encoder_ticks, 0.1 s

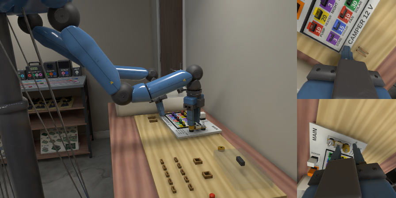R joints 30 26 82 0 -108 54, 516 -465 83, 1 0 -100, -99 -10 -1, 39. L joints -34 46 36 20 -72 -66, 563 -204 44, -3 -37 -93, -99 10 -1, 0. Torso joints 738. Base. Camera -293 -1116 497, 62 74 -28, 76 -65 -4
2388,2341,2985,2051,820,2667,39,1656,2575,2459,2276,1225,1298,0,738,0,0,2048

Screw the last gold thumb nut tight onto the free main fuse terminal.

2438,2374,2927,2049,842,2553,39,1655,2588,2412,2280,1253,1288,0,738,0,0,2048
